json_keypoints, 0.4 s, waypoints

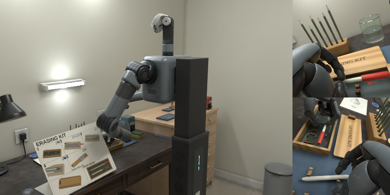R 543 -79 65, -33 -7 -94, 20 97 -14, 13, tips 16 26 124, 25 67 125, 6 44 75, -13 40 67. L 474 90 43, 35 -14 -93, -89 -37 -28, 0, tips 17 -37 108, 24 -52 110, 6 -45 63, -14 -43 56. Base. Camera -901 1300 696, 64 -75 -19, -76 -65 0
{"right": {"points": [583.0, -70.5, 177.7, 539.9, -95.2, 67.2, 546.4, -63.2, 62.5], "thumb": [16.5, 25.7, 123.7], "index": [25.3, 66.5, 125.0], "middle": [5.6, 43.8, 75.1], "ring": [-13.1, 40.3, 66.8]}, "left": {"points": [431.9, 107.4, 154.2, 465.0, 86.4, 40.3, 482.8, 93.9, 45.9], "thumb": [17.0, -36.9, 108.3], "index": [24.3, -51.5, 109.9], "middle": [5.6, -45.2, 63.0], "ring": [-13.6, -43.2, 56.4]}, "base": [0.0, 0.0, 0.000]}

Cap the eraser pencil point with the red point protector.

{"right": {"points": [583.1, -70.4, 177.7, 539.9, -95.1, 67.2, 546.5, -63.2, 62.5], "thumb": [16.5, 25.6, 123.7], "index": [25.0, 66.7, 125.1], "middle": [5.6, 43.9, 75.2], "ring": [-13.1, 40.3, 67.2]}, "left": {"points": [432.4, 107.0, 144.1, 466.0, 87.1, 30.2, 483.7, 94.3, 35.9], "thumb": [24.9, -58.8, 97.1], "index": [23.3, -27.4, 83.8], "middle": [5.6, -45.3, 62.9], "ring": [-13.5, -43.2, 56.3]}, "base": [0.1, -0.2, 0.000]}
